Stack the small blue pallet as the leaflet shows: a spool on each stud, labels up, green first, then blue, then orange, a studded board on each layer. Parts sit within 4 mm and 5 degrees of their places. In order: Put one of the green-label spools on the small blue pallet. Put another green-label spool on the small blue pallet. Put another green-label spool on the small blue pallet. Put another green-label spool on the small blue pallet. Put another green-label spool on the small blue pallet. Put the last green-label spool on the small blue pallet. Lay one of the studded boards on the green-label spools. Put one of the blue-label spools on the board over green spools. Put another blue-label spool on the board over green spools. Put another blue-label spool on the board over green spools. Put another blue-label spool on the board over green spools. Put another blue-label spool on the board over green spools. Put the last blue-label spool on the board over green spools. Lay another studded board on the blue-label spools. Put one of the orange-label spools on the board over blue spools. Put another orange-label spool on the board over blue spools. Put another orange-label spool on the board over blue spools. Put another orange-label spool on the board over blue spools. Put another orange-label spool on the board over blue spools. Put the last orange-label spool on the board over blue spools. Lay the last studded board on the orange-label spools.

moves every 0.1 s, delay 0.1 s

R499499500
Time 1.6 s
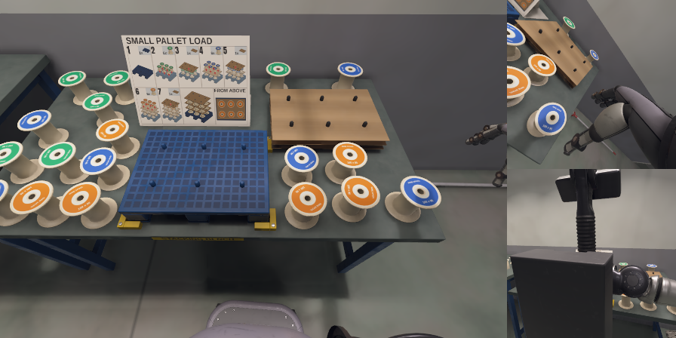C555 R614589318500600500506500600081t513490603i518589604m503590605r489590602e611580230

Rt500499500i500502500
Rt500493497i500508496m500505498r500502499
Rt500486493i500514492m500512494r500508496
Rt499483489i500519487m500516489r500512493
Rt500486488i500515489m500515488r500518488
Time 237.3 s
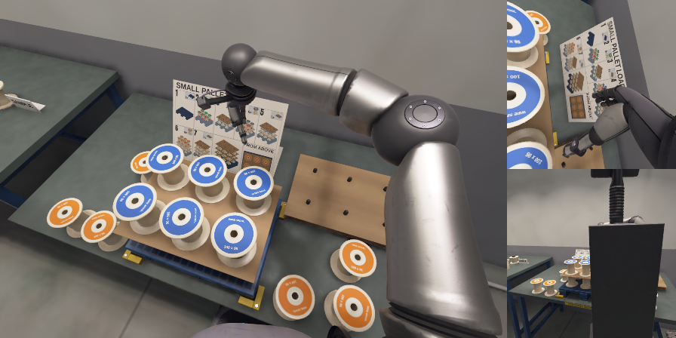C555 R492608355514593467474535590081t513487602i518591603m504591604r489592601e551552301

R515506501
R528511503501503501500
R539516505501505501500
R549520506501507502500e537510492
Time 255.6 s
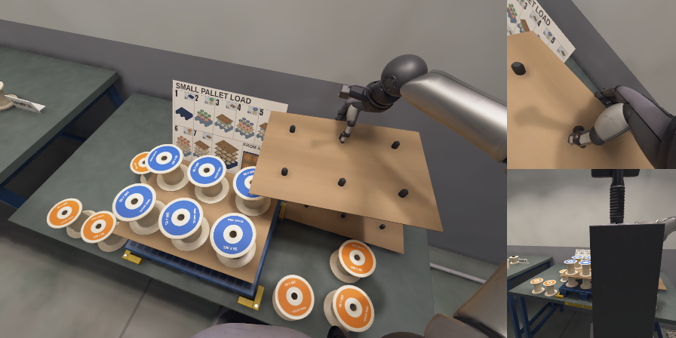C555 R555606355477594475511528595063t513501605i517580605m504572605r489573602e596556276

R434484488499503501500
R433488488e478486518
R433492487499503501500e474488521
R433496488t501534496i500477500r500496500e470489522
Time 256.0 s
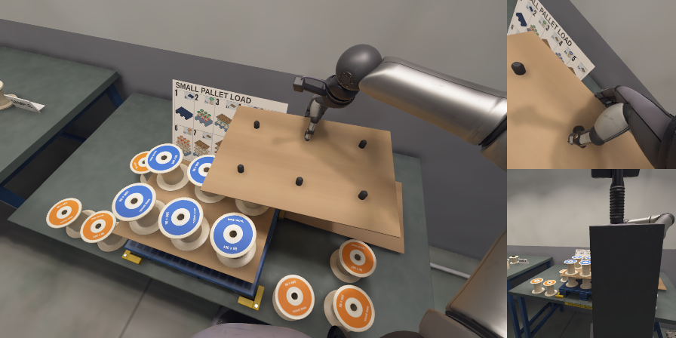C555 R531601351476594475514528595063t513501605i517580605m504572605r489573602e590550281

R433499488499502500500e465489523
R432501488499502500500e462490523
R432504487500503500500e458492523
R433507487e455495522
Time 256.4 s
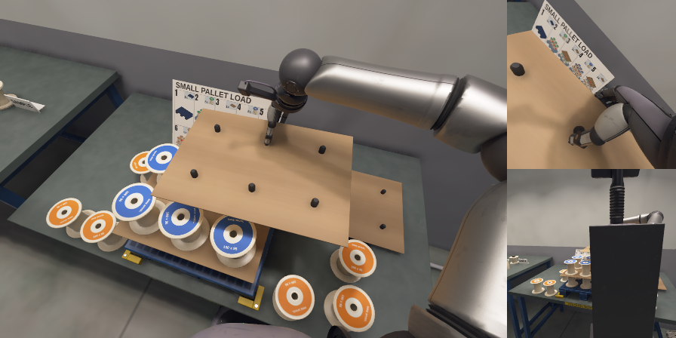C555 R507601347476594476517529594063t512501604i518580605m504573605r489574602e577547289

R434510488499502501500e452498520
R436512489499502501500e451501518
R442514489e453503515
R451515490e458506512
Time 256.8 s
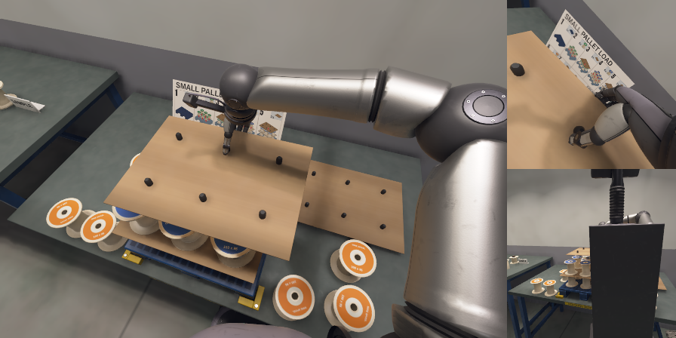C555 R484606343475594476520529594063t512501604i518580605m504573605r489574602e560545297

R466515492e471507508
R480513495e482507505
R491508498e491505503
Re497503501
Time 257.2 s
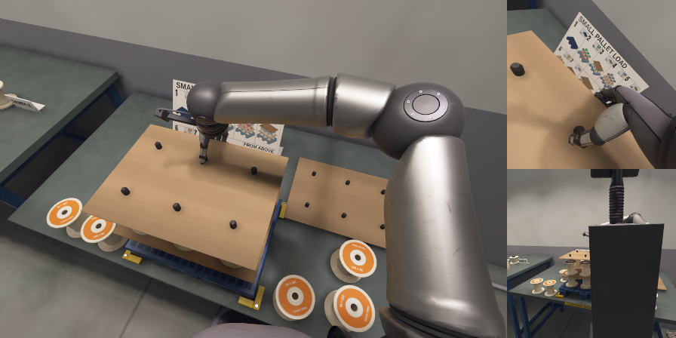C555 R473611340475594477520529594063t512501604i518580605m504573605r489574602e549547300

hold
hold
hold
R500500499499501501500
R501503500
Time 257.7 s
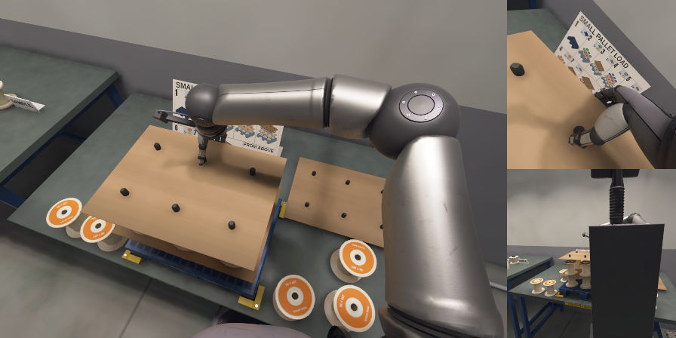C555 R472612340475594477520529594063t512501604i518580605m504573605r489574602e548548300

R502507501
R501510501
R501512501500501500500
R500513500
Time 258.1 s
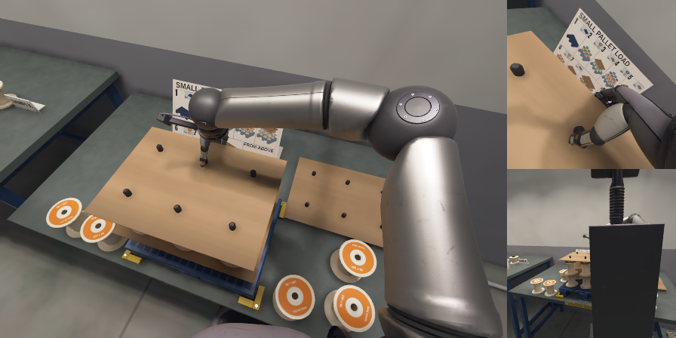C555 R473615341474594477521529593063t512501604i518580605m504573605r489574602e548549300

R500512498
R499510497
R499507497
R499504497t504533496m500498501
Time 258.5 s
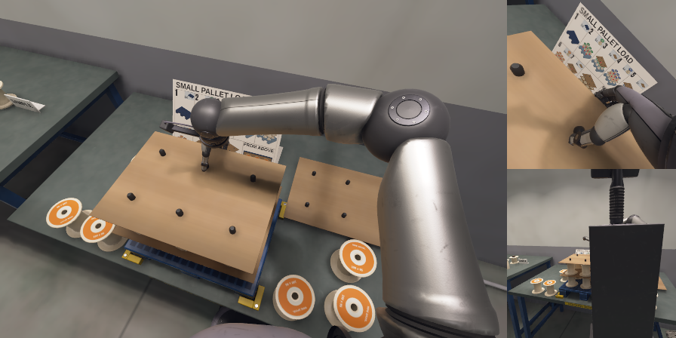C555 R473619341474594477521528593063t512501604i518580605m504573605r489574602e547550301

Re503504501
hold
R500499499
hold
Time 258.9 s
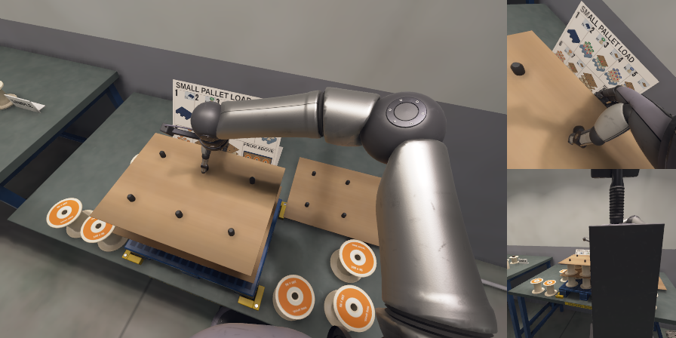C555 R472620341474594478521528594063t513501604i518580604m504573605r489574602e547551301

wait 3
R500500499
hold
hold
R500501499t500517500i499488501m500498500r500498500
Rt499500500i500500501m500499500r500500501
Rt500499500i500501500m500502500r500502500
Rt500498500i500502500m500503500r500503500
R500500499500500500500t500498500i500502500m500505500r500504500
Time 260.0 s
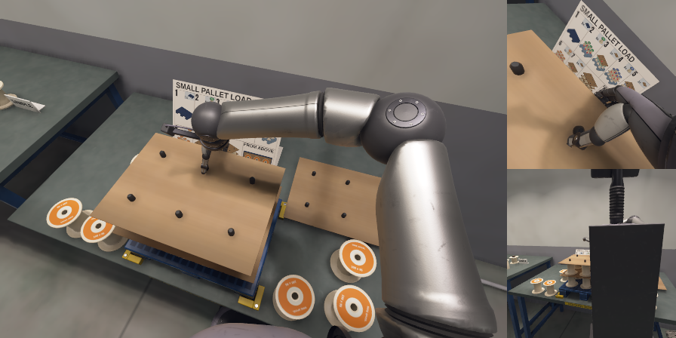C555 R473621341474594477521529593068t513498604i518583604m504574606r489575603e547552301

Rt500495500i500506500m500511500r500509500
Rt500487497i500511497m500516499r500515499
Rt500491498
Ri500502498
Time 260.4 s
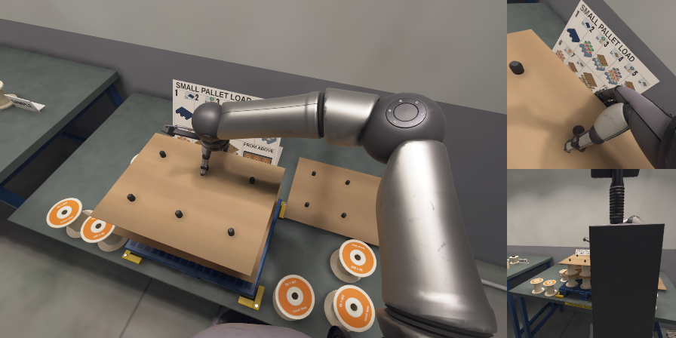C555 R473621341474594477521529593081t513489603i518592603m503588605r489588602e547552301

Ri500500499r500502499
Ri500503499
R500498500
R500493500t500501500i500502498
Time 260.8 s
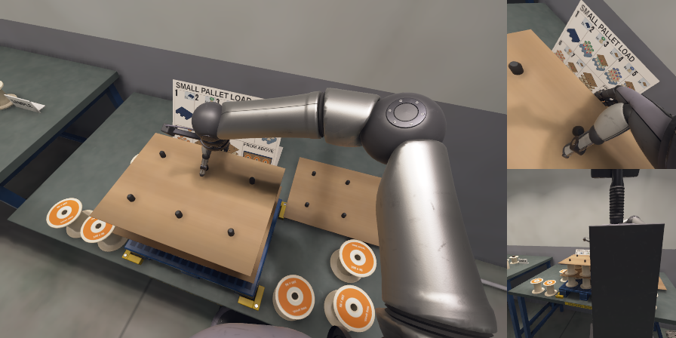C555 R473621341474594477521529593081t513487602i518592603m503592605r489592601e547552301

R500486501i500499500
R500479500i500498501
R499473499
R499475499
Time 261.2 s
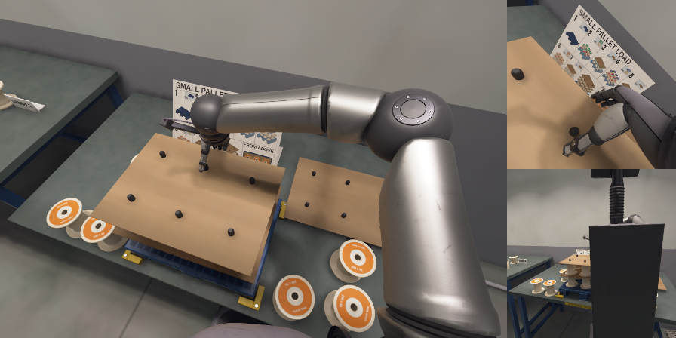C555 R473616341474594477521528593081t513488602i518590604m503592605r489592601e548550301

hold
hold
hold
hold
R499493499t499507502i500490502m500491501r500492501
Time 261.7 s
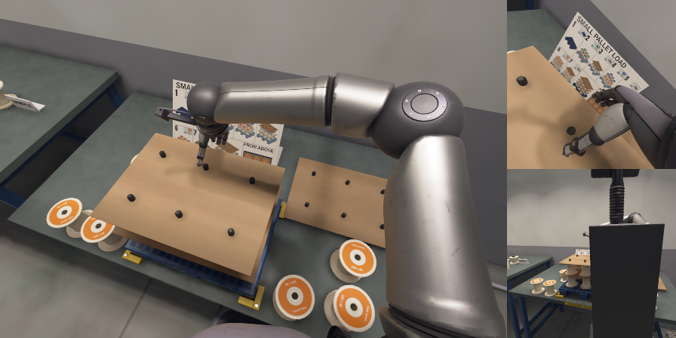C555 R473611341474594477521529593081t513488602i518591603m503592605r489592601e548547300

R500488499t500511502i500486502m500487501r500489501e502498499
R500485499t500510502i500490501r500489501e503496498
R500487499t500507501i500489500m500488500r500487500e502498499
Rt500506500i500496500m500495500r500494500e501498499
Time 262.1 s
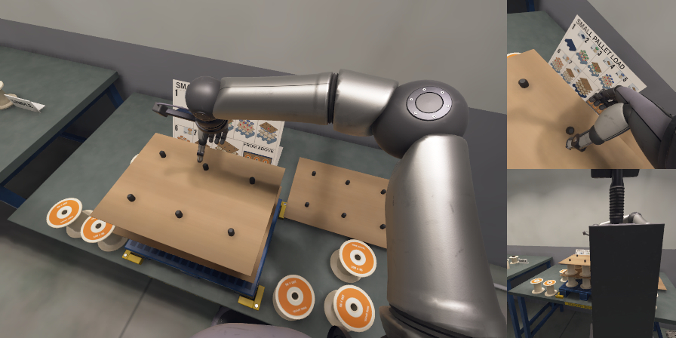C555 R473608341474594477521529593070t513497604i518579605m503580606r489582602e549546299

R499496499t500505500i500496500m500495500r500495500
Rt500505500i500497500m500496500r500497500
Rt500505500
Rt500505500m500499500
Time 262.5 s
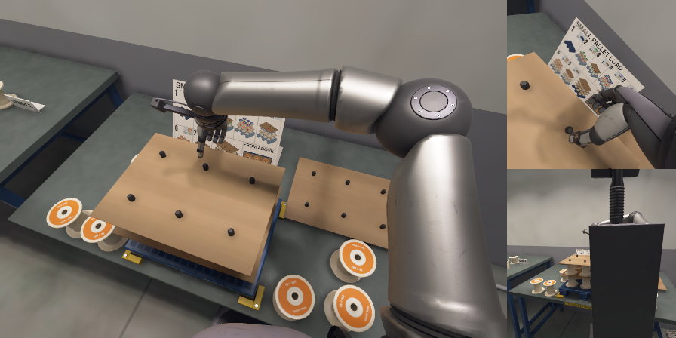C555 R473606341474594477521529593057t513503604i518573605m504573606r489574602e549545299

Rt500503500m500499500 B500501499
Rt500508500i500495500m500497500 B499506493
Rt500501500i500500499m500500499 B497515483
Rt500499500i500501500m500501500 B495527470
